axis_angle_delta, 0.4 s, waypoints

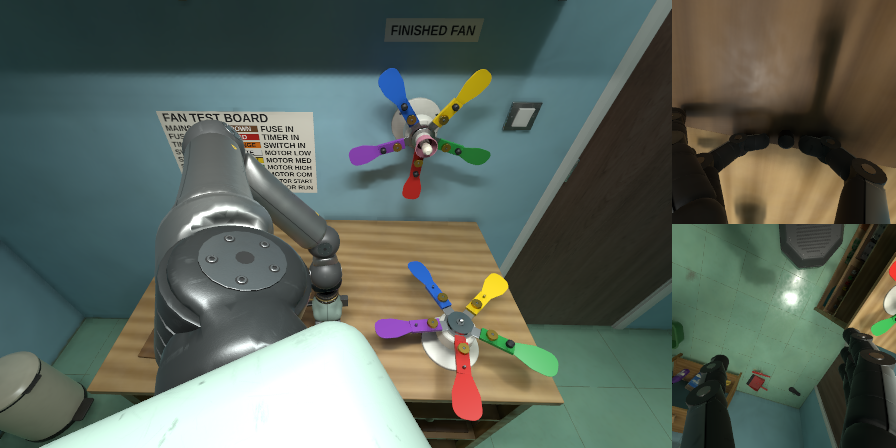R 522 -270 453, 0 0 -100, 0 100 0, 126, tips 0 -75 145, 23 74 147, 0 74 147, -23 74 147. L 255 464 9, -1 -3 -100, 39 92 -3, 29, tips 0 24 129, 23 -102 129, 0 -23 130, -23 -103 129. Base. Head 64 42. Camera 91 76 782, 32 66 -67, 90 -44 0

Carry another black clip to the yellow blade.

right position: 0.0 -0.1 0.0; rotation: 0.64 -0.77 0.01 0.1
left gripper: 2.6; thumb: 0.0 -0.4 0.0; index: 0.0 0.1 0.1; middle: 0.0 0.3 0.0; ring: 0.0 0.0 0.0
base: 0.0 0.0 0.0
head: -0.5 0.1
